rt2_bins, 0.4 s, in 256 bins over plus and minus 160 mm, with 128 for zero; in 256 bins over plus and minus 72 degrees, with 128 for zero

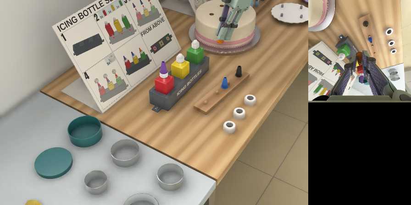R 643 97 182, 17 28 -94, -86 51 0, 15. Base. Camera 176 1087 869, 45 -60 -66, -82 -56 -5

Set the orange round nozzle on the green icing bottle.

0 185 130 125 129 128 98 229 128 128 128
